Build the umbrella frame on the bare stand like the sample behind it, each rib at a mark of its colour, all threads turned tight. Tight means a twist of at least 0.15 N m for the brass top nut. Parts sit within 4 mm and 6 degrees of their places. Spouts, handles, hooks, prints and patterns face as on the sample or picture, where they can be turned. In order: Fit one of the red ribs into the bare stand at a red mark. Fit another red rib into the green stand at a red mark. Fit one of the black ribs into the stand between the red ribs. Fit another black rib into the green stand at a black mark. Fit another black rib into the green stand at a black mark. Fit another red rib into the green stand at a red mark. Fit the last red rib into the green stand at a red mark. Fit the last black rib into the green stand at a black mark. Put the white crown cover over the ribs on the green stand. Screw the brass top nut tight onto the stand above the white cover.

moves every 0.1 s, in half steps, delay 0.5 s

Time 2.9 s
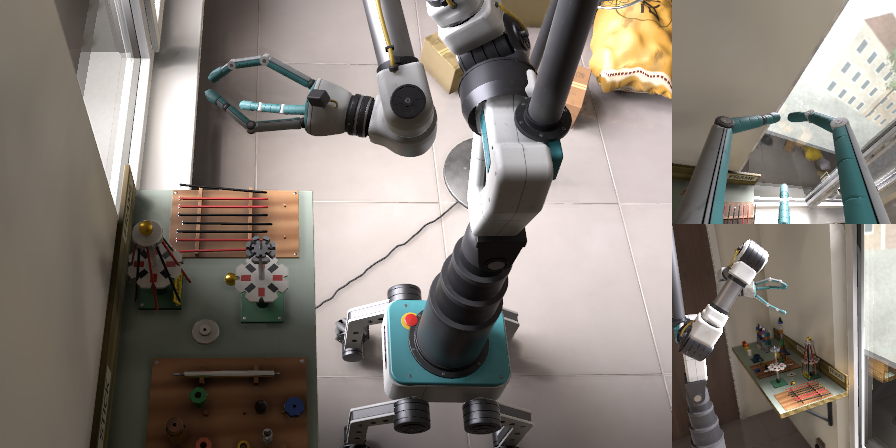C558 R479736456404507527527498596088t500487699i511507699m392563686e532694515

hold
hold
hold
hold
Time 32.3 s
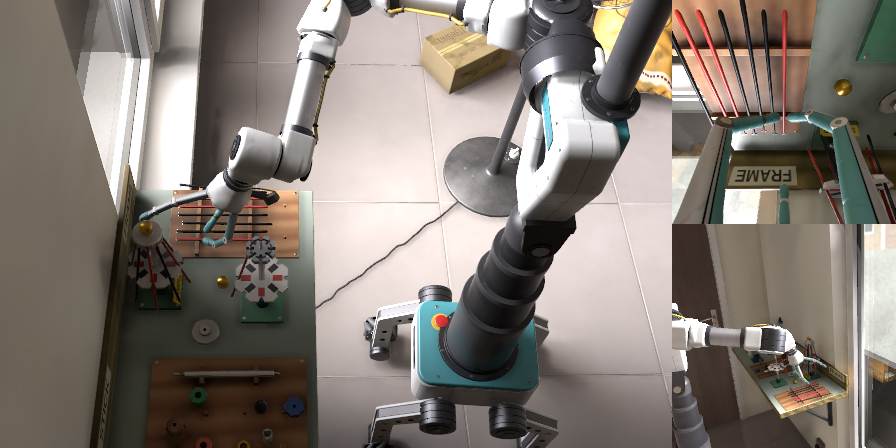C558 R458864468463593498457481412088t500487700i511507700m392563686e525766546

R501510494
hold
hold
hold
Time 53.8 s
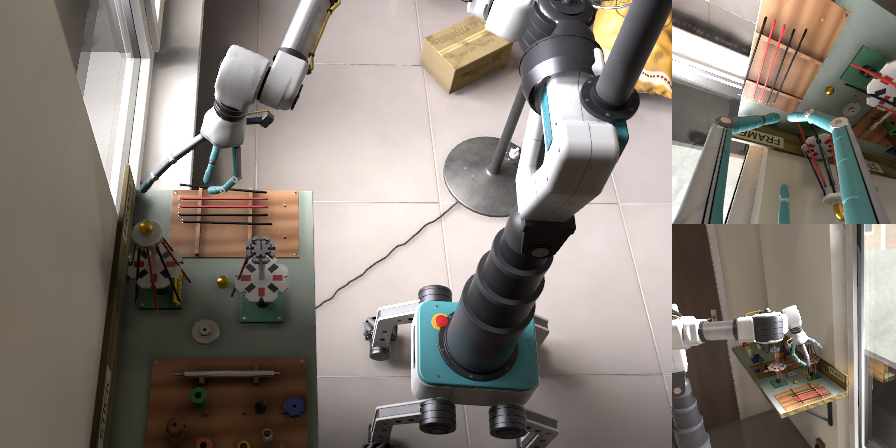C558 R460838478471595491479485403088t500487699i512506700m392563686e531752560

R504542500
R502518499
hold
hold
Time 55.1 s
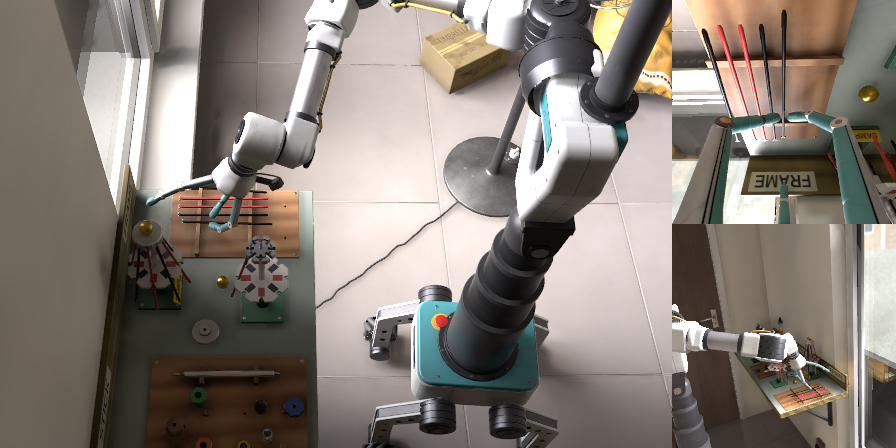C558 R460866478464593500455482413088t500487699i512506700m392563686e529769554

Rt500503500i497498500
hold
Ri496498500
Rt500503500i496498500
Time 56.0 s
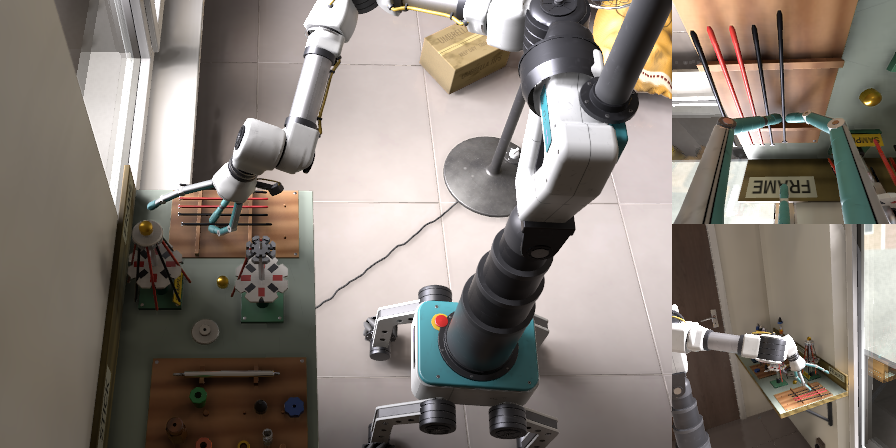C558 R460868478464593500454482413083t500490699i508504700m392563686e529770553

Rt500504498i495493497
Ri496493497
Ri497492498
hold
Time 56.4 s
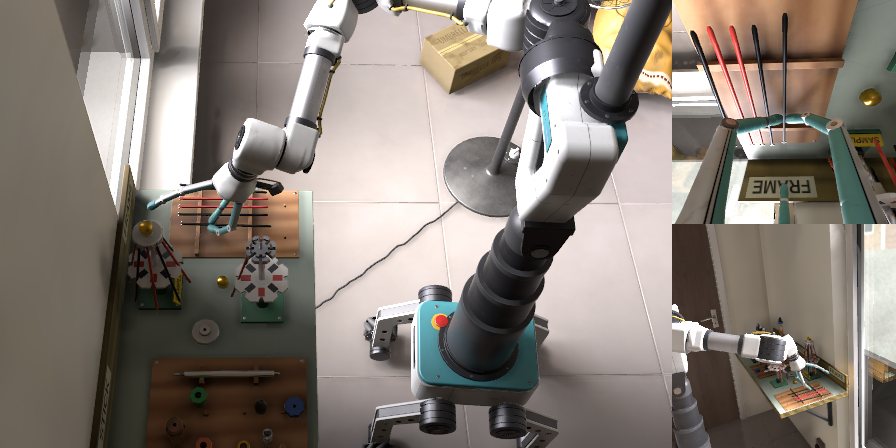C558 R460868478464593500454482413081t500493700i506505700m392563686e529770553

hold
R503490498
R503480498
R501452497
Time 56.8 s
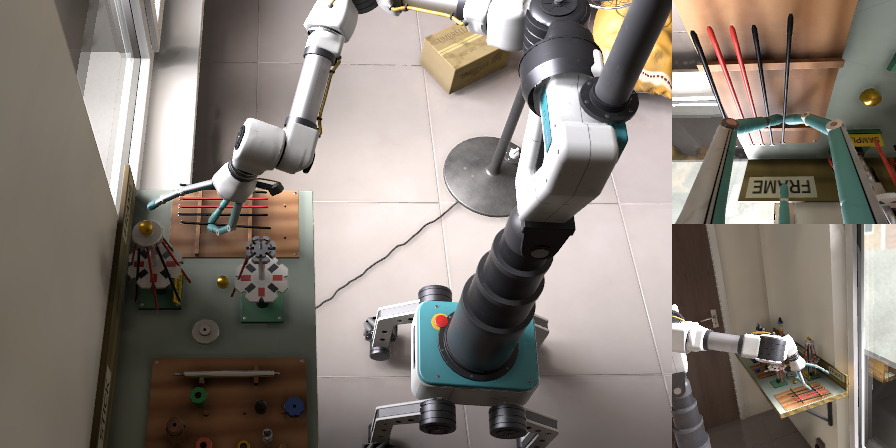C558 R460868478464593500454482413080t500492700i506504699m392563686e529770553

R501424497500502500500e497454511
R501394497499510498500
R501376494500520496500
R503366486499542491500
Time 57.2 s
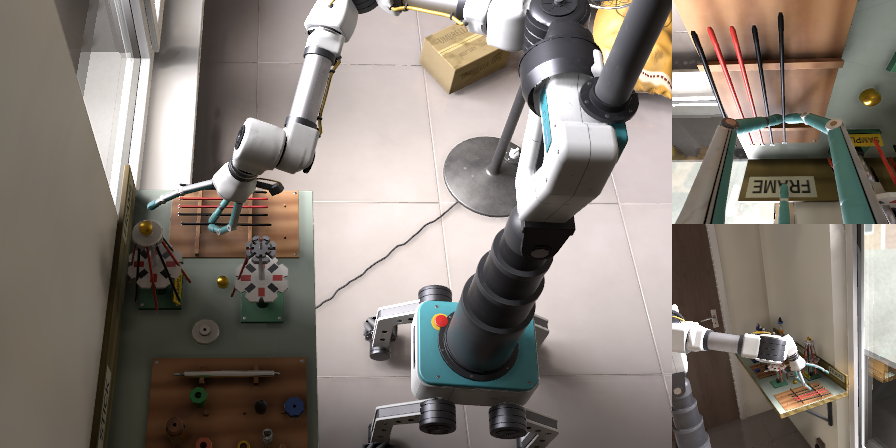C558 R460867478464593500454482413081t500492700i507503700m392563686e529770553

R504362476499562487500e471430450
R509360454497580483500e465430428
R515358437496588482500e463430410
R520360422491594482500e466432399
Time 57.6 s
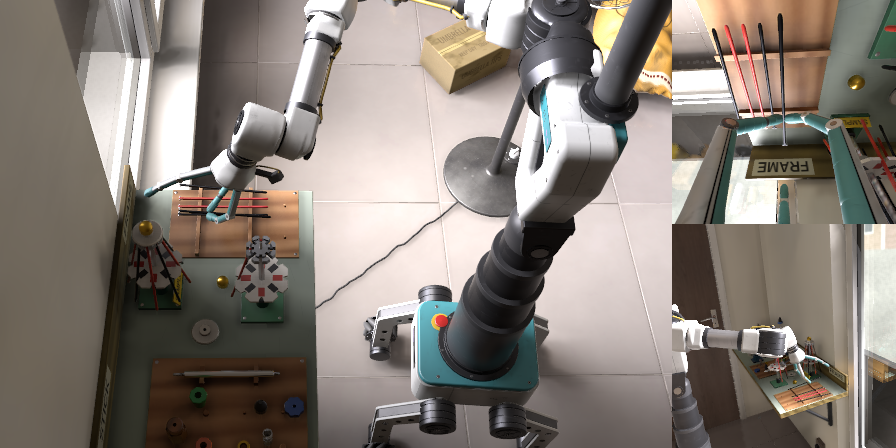C558 R460852478465594501450482415081t500492700i507503700m392563686e528761555

R523364415490594483500
R525378414486596485500
R528400415484596486500
R526432416482596490500
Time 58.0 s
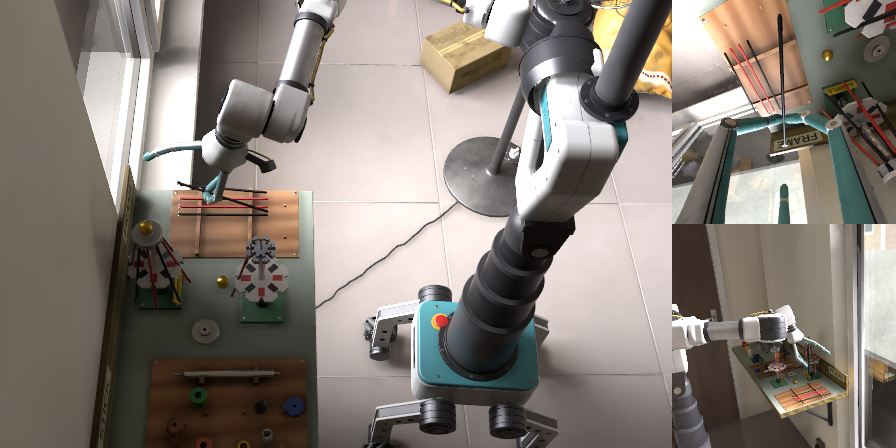C558 R461829472475596511419486443081t500492700i507503700m392563686e523750544

R526460416481596493500e493486446
R529482417481596495500e496496463
R529492417480596498500e497500472
R531496417479594501500e497504480
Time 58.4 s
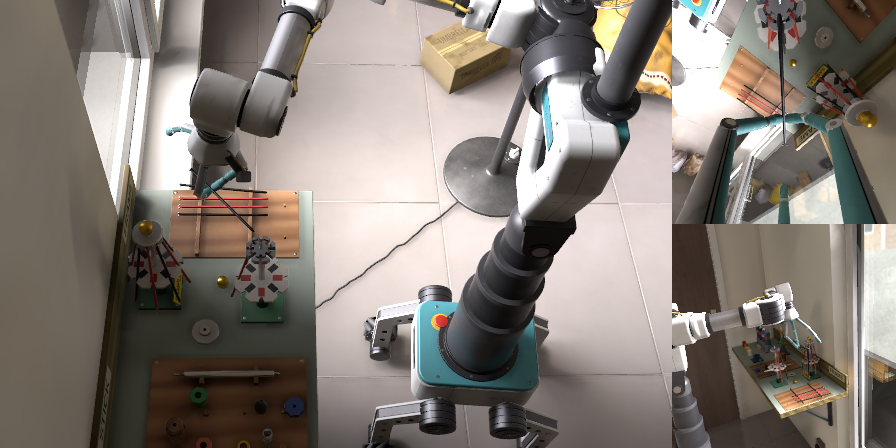C558 R466808458492599513400492497081t500492700i507503700m392563686e519740528

R531498417480594505500e498504485
R534498418481594507500e498504485
R532502422482590509500e498504485
R527514434485574509500e497508483
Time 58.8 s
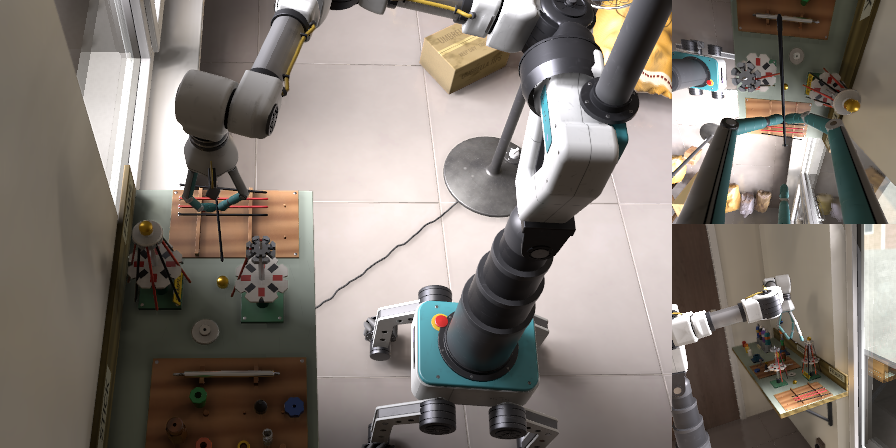C558 R471803444500600503414498551081t500492700i507503700m392563686e518738520

R521528450488556507500e497510488
R513532468493534504500e498516492
R507530484
R503520493498506501500
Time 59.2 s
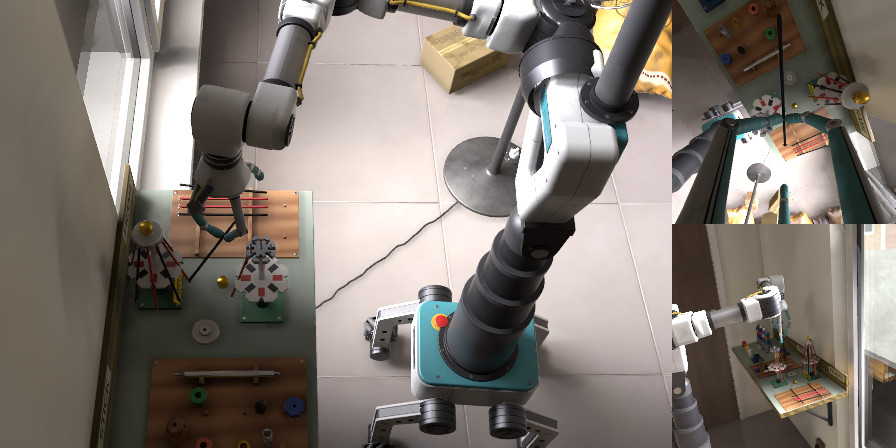C558 R475803429495600493453504588081t500492700i507503700m392563686e517738517

hold
hold
hold
R504502500500494500500
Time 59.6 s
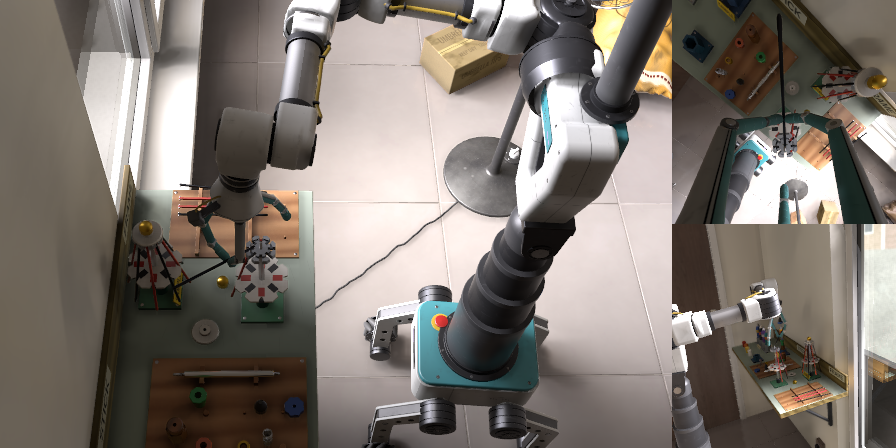C558 R477808422490599490477507597081t500492700i507503700m392563686e517740515

R506506501502490499500
R504508502
R503508501
R502510499
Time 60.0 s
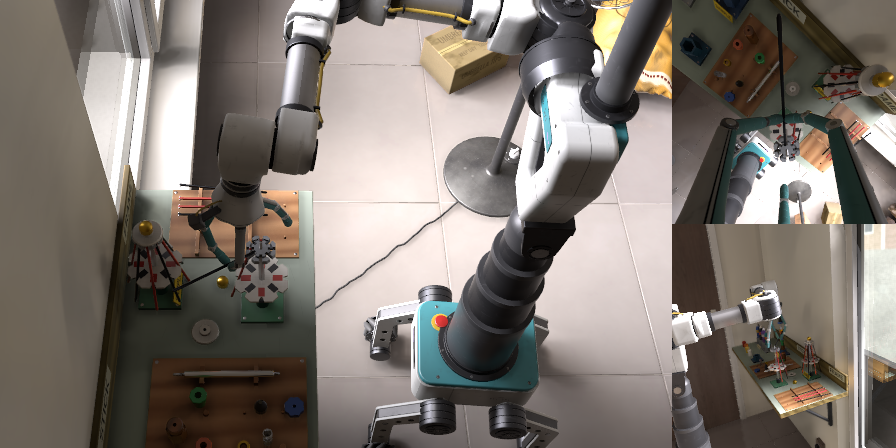C558 R477809422490599490478508597081t500492700i507503700m392563686e517741516

R503512498
R502516496
R500520496
R499526494
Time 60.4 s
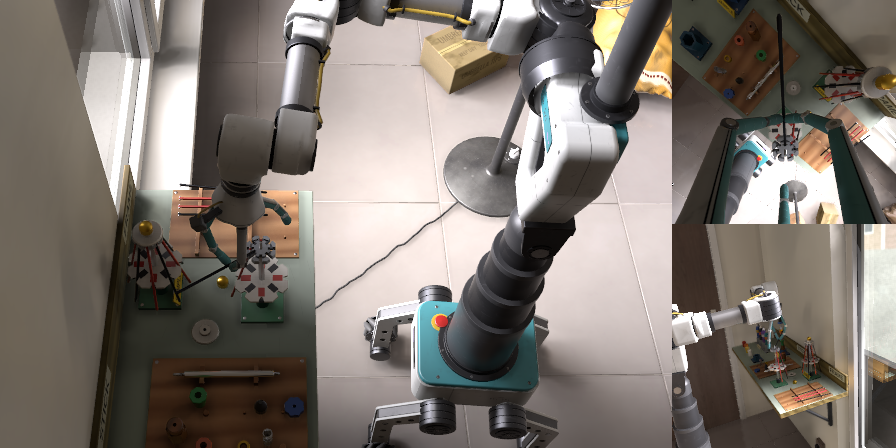C558 R478811423491599490474507596081t500492700i507503700m392563686e517742516

R499534494
R501540497
R504544500
R507544503
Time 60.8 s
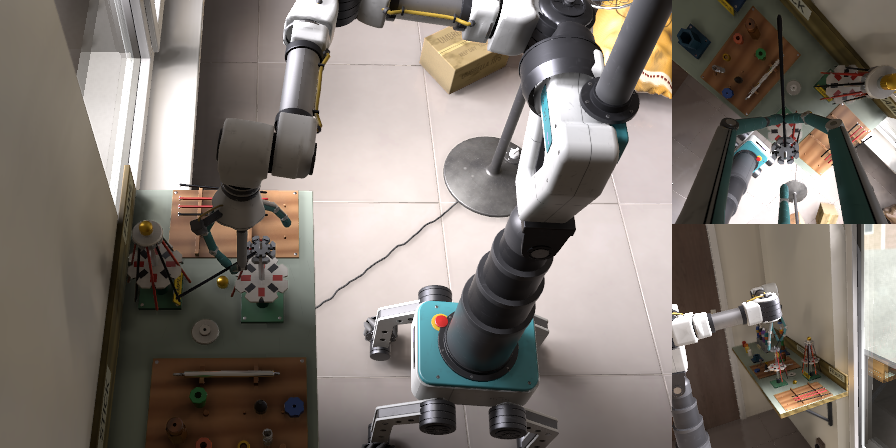C558 R478814423491599490474507596081t500492700i507503700m392563686e517744516

R509546506
R513546510e502520518
R516544514
R520538518
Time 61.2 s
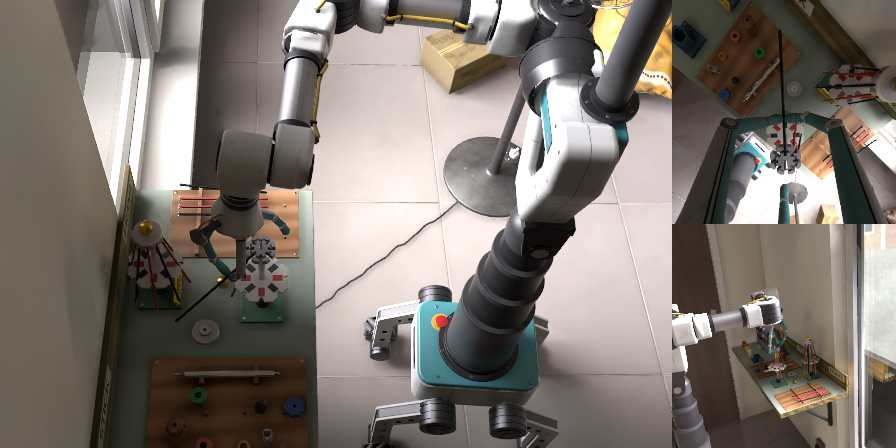C558 R477820422491599490474507596081t500492700i507503700m392563686e516747516

R524534523
R521526520
R519518516
R512510509
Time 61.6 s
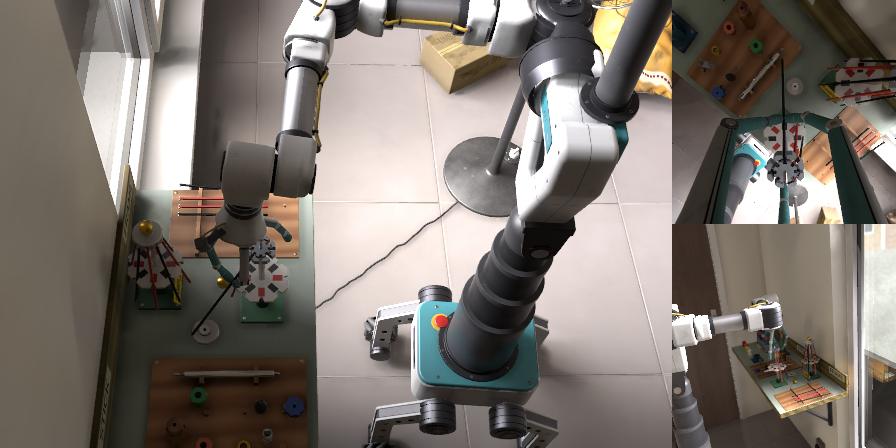C558 R479828424490599490474507596081t500492700i507503700m392563686e516751518

hold
hold
hold
Rt500498499i503502500
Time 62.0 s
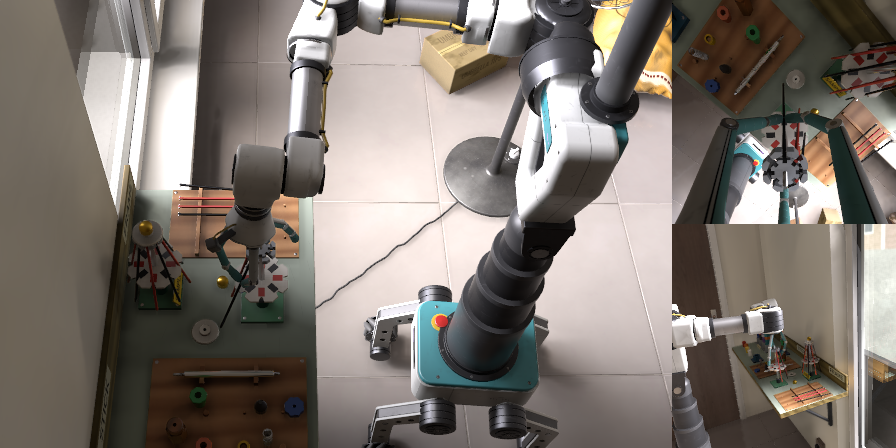C558 R482833428490599490474507596081t500492700i507503700m392563686e517754522

Ri503502499
Rt500498499
Rt500496500i504502500
Rt500495501i502501501
Rt500497501
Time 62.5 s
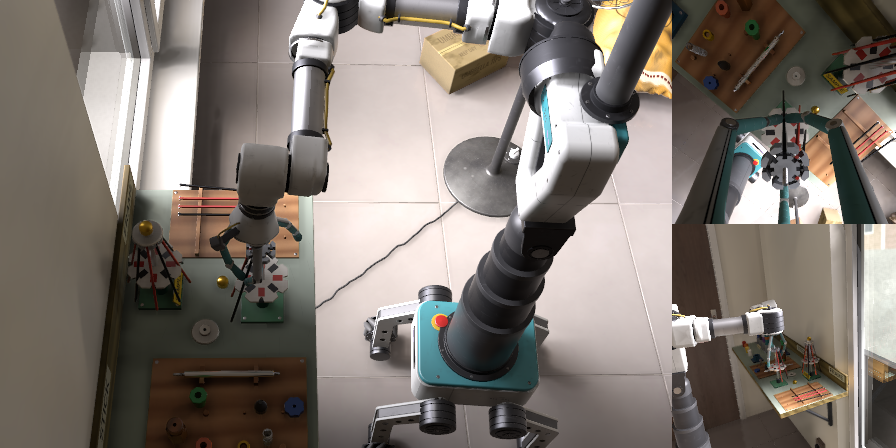C558 R483834429490599490474507596081t500492699i507504700m392563686e517754523

hold
hold
hold
R500492496
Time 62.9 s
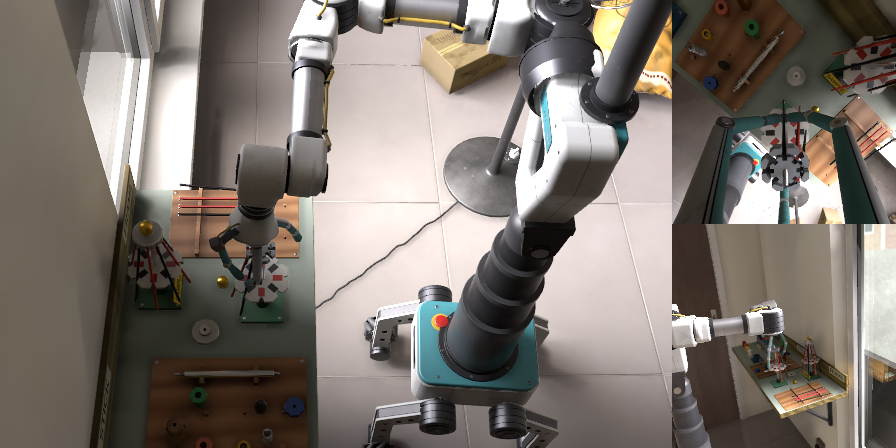C558 R483834428491599490474507596088t500487699i512506699m392563686e517754523

R495480491
R484452486500494500500
R477426486502486499500
R472404503505468497500
R470400528510448494500
R469418552515428493500e503452505
R468444567516414492500e502462503
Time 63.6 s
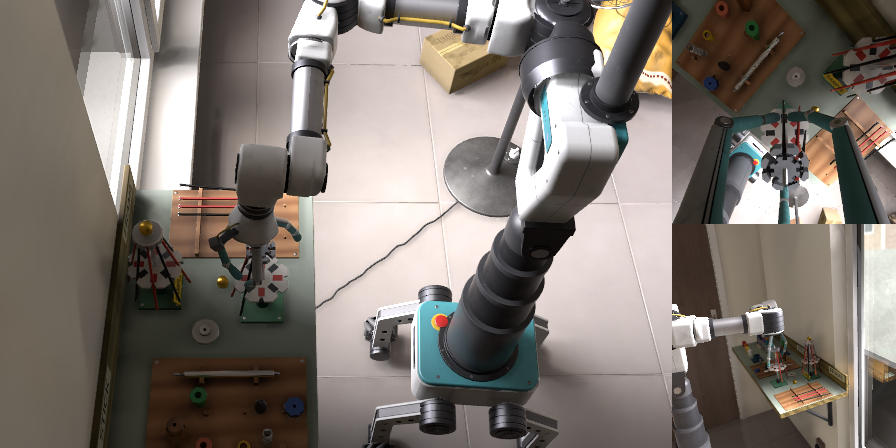C558 R482832428491599490474507596088t500486700i512506700m392563686e517753522

R469470575520406495500
R470486577521402496500
R473502578522402498500
R473514578523402503500
